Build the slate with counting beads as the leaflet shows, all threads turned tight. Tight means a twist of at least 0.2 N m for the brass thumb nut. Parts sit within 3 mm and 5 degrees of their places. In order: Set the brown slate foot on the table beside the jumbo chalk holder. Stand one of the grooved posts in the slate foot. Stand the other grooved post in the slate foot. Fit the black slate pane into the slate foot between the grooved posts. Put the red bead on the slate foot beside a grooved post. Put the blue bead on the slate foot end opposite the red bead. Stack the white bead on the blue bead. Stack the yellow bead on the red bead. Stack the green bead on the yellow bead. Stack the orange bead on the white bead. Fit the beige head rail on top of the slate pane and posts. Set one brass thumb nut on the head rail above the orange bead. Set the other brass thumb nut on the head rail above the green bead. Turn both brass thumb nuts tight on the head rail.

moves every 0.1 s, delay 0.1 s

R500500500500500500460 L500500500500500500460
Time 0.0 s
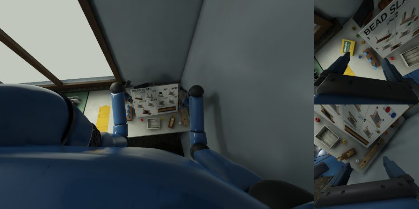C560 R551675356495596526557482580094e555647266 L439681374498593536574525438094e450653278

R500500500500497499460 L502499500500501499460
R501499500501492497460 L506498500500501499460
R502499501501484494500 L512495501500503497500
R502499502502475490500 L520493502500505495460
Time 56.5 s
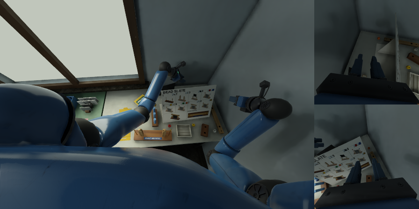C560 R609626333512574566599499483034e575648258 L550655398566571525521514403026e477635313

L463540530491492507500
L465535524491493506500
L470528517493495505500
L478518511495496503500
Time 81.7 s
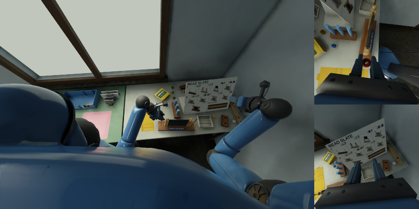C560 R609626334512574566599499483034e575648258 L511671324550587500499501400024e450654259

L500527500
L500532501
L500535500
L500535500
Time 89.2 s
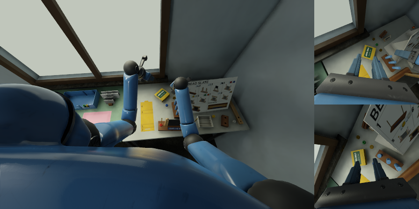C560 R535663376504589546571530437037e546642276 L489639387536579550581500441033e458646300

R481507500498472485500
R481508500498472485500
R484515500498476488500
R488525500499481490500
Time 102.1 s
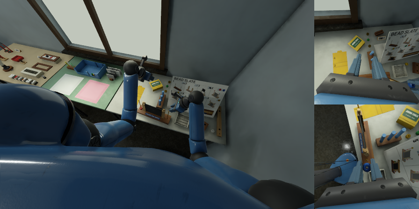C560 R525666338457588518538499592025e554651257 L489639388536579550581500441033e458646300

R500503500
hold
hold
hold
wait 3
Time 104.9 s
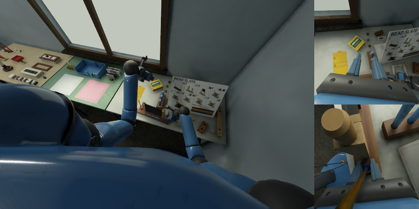C560 R519710340457588518539500592025e553652250 L489639388536579550581500441033e458646300

R500500500500500500500
hold
hold
hold
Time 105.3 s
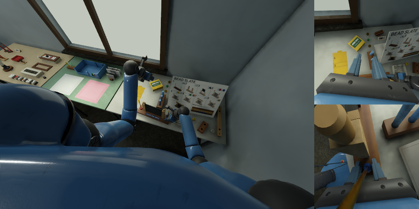C560 R519711340457589518539500592033e553652250 L489639388536579550581500441033e458646300

hold
hold
R501496499
R503491498
R507482497
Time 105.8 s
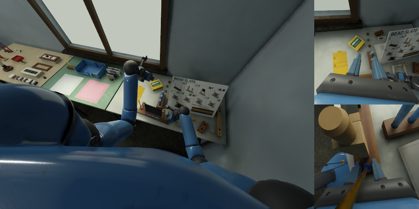C560 R520709340457589518539500592033e553652250 L489639388536579550581500441033e458646300

R512474496500501500504
R521474494500504500500
R530480491500507501500
R541490488501511501500
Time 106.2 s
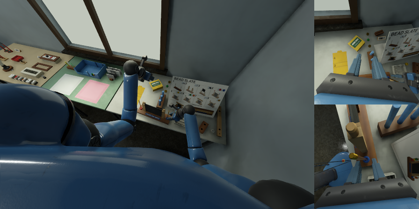C560 R527699337458589520543500590036e554653247 L489639388536579550581500441033e458646300

R549499487502515501500
R554504486502518501500
R557507486501519501500
R558508486501520501500
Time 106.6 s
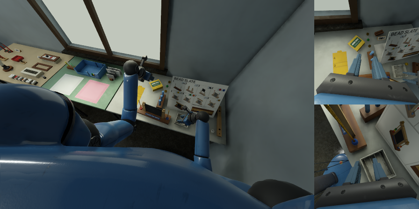C560 R549699332462587531563499578037e556654236 L489639388536579550581500441033e458646300

R558508486502520501500
R558508485502520500500
R558508485502520500500
R558508485502520501500
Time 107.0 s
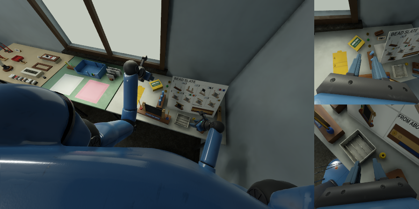C560 R574702325472585544583499555037e554654229 L489639388536579550581500441033e458646300

R559509485501520501500
R559509485501519500500
R557508485502519500500
R548507487502516500500
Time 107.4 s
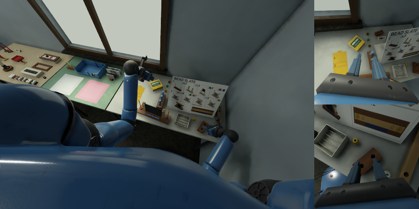C560 R600706318484584552596500529037e553654230 L489639388536579550581500441033e458646300

R536505489501512500500
R523503493500508500500
R512501497500504500500
hold
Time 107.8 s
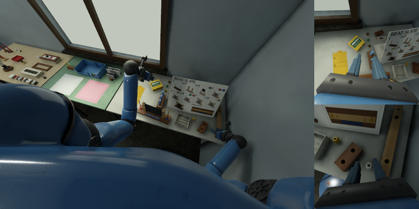C560 R613708314492583556599500514037e555654232 L489639388536579550581500441033e458646300

R501500500
hold
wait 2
R500502501
R500504502
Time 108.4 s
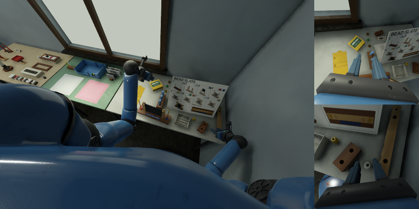C560 R614708314493583556599500513037e555654232 L489639388536579550581500441033e458646300

R500508503
R500511503499501500500
R500513502
R500514501
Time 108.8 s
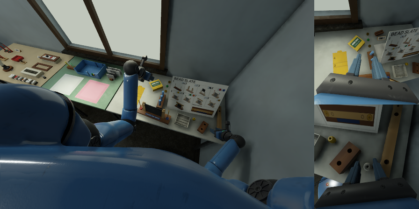C560 R614712315493583555599500512037e556654233 L489639388536579550581500441033e458646300

R500511500
R500506500
hold
R500500500
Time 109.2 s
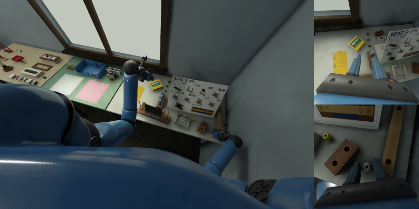C560 R614716315493583555599500512037e557654233 L489639388536579550581500441033e458646300

R500500500500500500485
hold
hold
hold
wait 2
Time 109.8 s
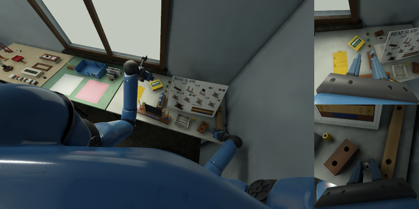C560 R614716315493583555599500512024e557654233 L489639388536579550581500441033e458646300

R500499500
R500495500500500500496
R500490500
R500483500
R500479499
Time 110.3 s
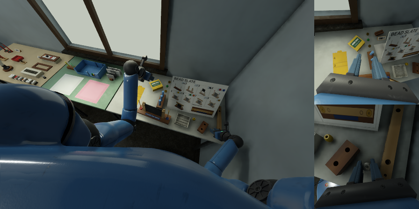C560 R614714316493583555599500512024e556654233 L489639388536579550581500441033e458646300

R500482499
R499488500
R499494500
R500498500
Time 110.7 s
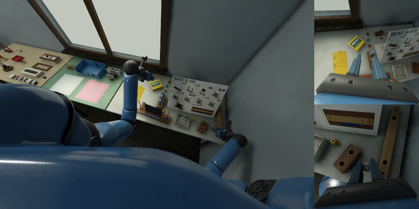C560 R614707315493583555599500512024e556654233 L489639388536579550581500441033e458646300

hold
hold
R495498501501498500500
R488495503501496500500
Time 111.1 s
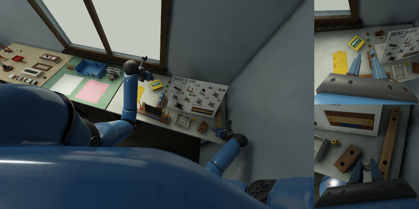C560 R614706315493583555599500513024e556654233 L489639388536579550581500441033e458646300

R476489507500492500500
R464484511500488500500
R455480513500485500500
R449478513500483500500
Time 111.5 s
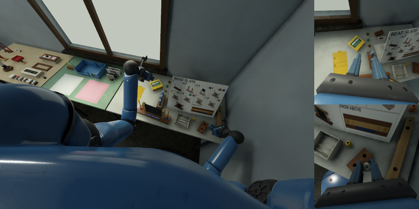C560 R601701319485583554596500527024e554654231 L489639388536579550581500441033e458646300

R447477513500482500500
R447477514500482501500
R446477514500481501500
R446476514500481501500
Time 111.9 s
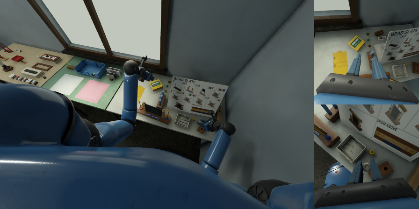C560 R578691325472583547586500551024e553654229 L489639388536579550581500441033e458646300

R446476514500482501500
R446476513500482501500
R447476513501481501500
R447477513501481501500
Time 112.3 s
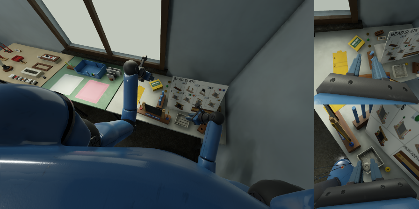C560 R555681331460584538568500573024e556654234 L489639388536579550581500441033e458646300

R447477513500482500500
R449477513500483500500
R458481510500485501500
R468486507500489501500
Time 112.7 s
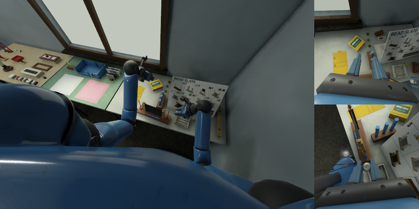C560 R532671336452584526547499588024e556653245 L489639388536579550581500441033e458646300

R481491504500493501500
R491495502500497500500
R497498500500499500500
hold
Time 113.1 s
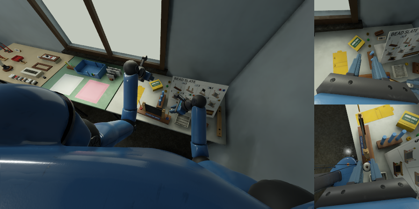C560 R525668338449583522539499592024e555652252 L489639388536579550581500441033e458646300

R500499500
hold
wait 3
R498500501
R495501502
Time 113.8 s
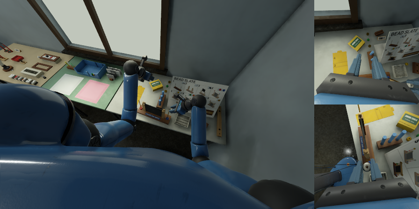C560 R525668338449583522539500592024e555652252 L489639388536579550581500441033e458646300

R491502504500500499500
R489503505
R491506504
R494511503
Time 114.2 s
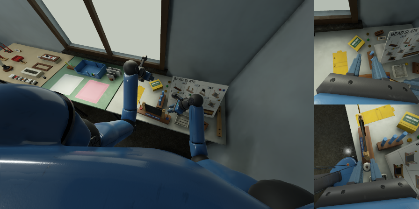C560 R521669339450584522539499592024e554651253 L489639388536579550581500441033e458646300

R497518501
R499524500
R500530500
R500534500
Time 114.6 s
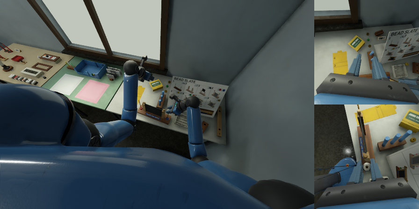C560 R520676340450584521539500592024e554652252 L489639388536579550581500441033e458646300

R500536500
R500537500
R500536500
R500532500
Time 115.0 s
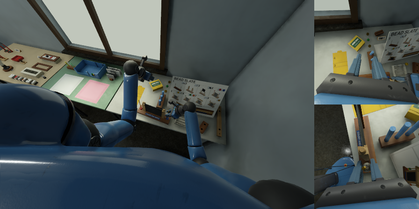C560 R519692340450584521539500592024e554652248 L489639388536579550581500441033e458646300

R500525499
R501518499
R501511499
R500506500500500499510
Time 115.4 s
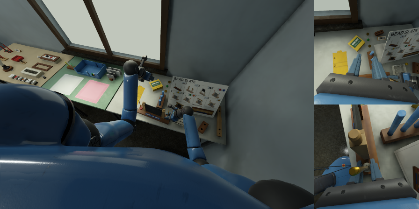C560 R520704340450584522539499592024e554653247 L489639388536579550581500441033e458646300

R500502500500500499509
hold
hold
hold
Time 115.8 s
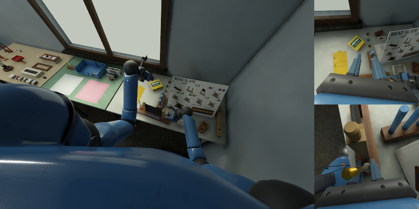C560 R520705340450584522539499592030e554653247 L489639388536579550581500441033e458646300

hold
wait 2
R502495499
R504490498
R508481497
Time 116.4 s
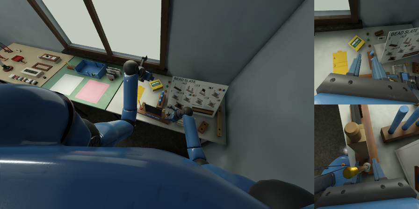C560 R520704340450584522539499592033e554653247 L489639388536579550581500441033e458646300

R513473497500501500500
R518466499500505501500
R523461504500509501500
R528458510501514501500
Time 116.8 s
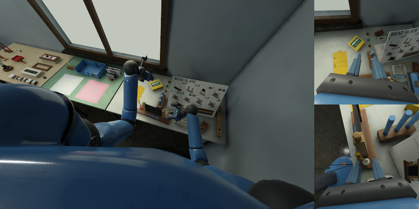C560 R526693339451584524542499591033e555653245 L489639388536579550581500441033e458646300

R532458516501519501500
R534458519501521501500
R535457520502522501500
R536457520502523501500
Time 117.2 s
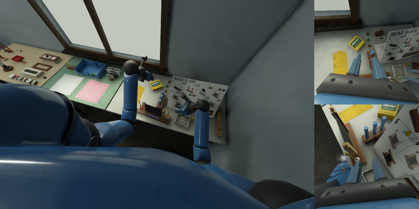C560 R539675345457582537564499577033e557652248 L489639388536579550581500441033e458646300

R536456520501523502500
R536456520502522502500
R536458519502522501500
R533461517501521501500
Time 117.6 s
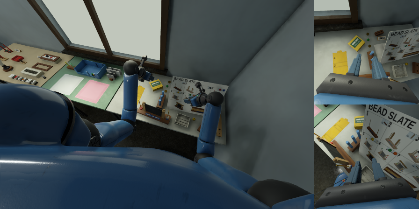C560 R555655354471580552586499550033e560650257 L489639388536579550581500441033e458646300

R529465514501518501500
R521475510501512501500
R513485506501508501500
R505493502501504500500
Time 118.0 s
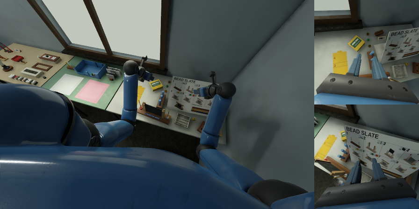C560 R568641360484579559597500526033e563647267 L489639387536579550581500441033e458646300

R501497500 L501500499500500500504
L504502498500501500500
L509506496500503500500
L519514491500506500500
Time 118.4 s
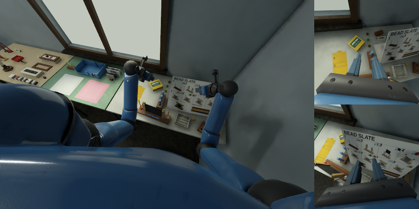C560 R569639361486579560597500522033e564646268 L490639387537579550580500441033e458646300

L530521486500508500500
L538527481500510500500
L542530478500512499500
L544532477500513499500
